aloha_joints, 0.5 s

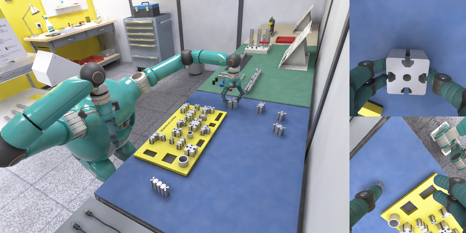R joints 157 89 -74 122 -48 108 112, 357 -218 211, 0 1 -100, -79 62 0, 67, tips 0 -43 146, 12 41 147, -12 41 147. L joints 127 90 -87 76 -77 92 41, 577 458 40, 0 1 -100, 89 46 0, 45, tips 0 30 145, 12 -32 147, -12 -31 146. Torso joints 256. Base. Camera 882 -592 655, -47 69 -55, 86 50 -11
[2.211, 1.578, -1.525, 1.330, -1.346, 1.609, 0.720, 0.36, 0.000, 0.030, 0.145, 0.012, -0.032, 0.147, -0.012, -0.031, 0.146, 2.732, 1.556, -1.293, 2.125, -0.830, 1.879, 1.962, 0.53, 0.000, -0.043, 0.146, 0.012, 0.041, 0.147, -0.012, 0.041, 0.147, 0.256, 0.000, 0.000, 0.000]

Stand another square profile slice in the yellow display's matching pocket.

[2.299, 1.558, -1.462, 1.452, -1.332, 1.719, 0.683, 0.24, 0.000, 0.015, 0.141, 0.012, -0.019, 0.144, -0.012, -0.018, 0.144, 2.731, 1.556, -1.293, 2.127, -0.831, 1.878, 1.961, 0.54, 0.000, -0.043, 0.146, 0.012, 0.042, 0.147, -0.012, 0.041, 0.147, 0.257, 0.000, 0.000, 0.000]
